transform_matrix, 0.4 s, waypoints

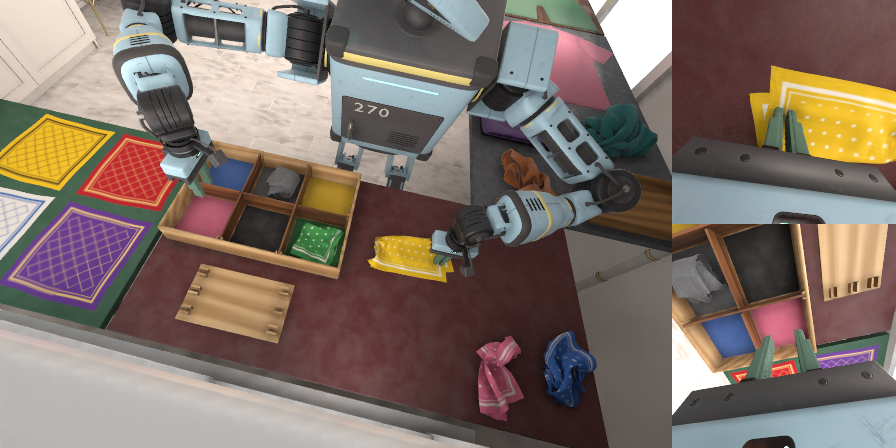R 420 -390 213, 1 1 -100, 100 -1 1, 30. L 360 238 14, 0 0 -100, 2 -100 0, 6. Base. Camera 785 -43 793, -51 -4 -86, -22 97 9
right matrix: 0.006 1.000 0.010 0.420 1.000 -0.006 0.008 -0.390 0.008 0.010 -1.000 0.213; gripper: 0.030
left matrix: 1.000 0.020 0.003 0.360 0.020 -1.000 -0.002 0.238 0.003 0.002 -1.000 0.014; gripper: 0.006
base: 0.000 0.000 0.000

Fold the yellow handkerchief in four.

right matrix: 0.006 1.000 0.010 0.419 1.000 -0.006 0.007 -0.390 0.008 0.010 -1.000 0.213
left matrix: 0.996 0.086 0.003 0.347 0.086 -0.996 0.004 0.243 0.003 -0.004 -1.000 0.012; gripper: 0.008
